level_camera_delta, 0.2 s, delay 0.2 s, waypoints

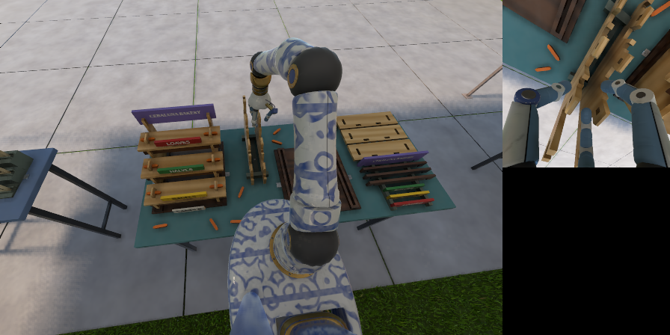R 32 621 603, 0 100 0, -99 0 -12, 50, tips 0 -33 147, 29 16 147, -28 16 147. Base. Head -7 60. Camera 849, 0 87 50, 100 0 0

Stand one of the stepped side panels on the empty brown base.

R500560500500500500477t500511500i490494500m511494500 B500500500
